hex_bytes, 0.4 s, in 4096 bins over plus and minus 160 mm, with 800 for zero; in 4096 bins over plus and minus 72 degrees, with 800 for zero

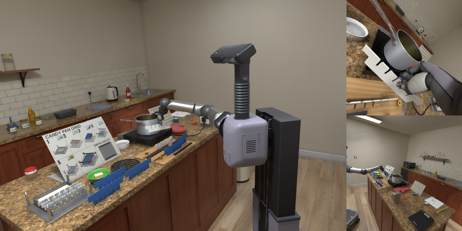R -128 486 1629, -3 100 7, -34 -7 94, 0, tips 13 35 104, 20 44 105, 6 44 105, -8 36 47. Base. Camera 657, -2 26 97, 100 8 0

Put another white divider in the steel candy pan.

7F27FF7FC800800800FE580080080080080080080080080080080080081E80280B
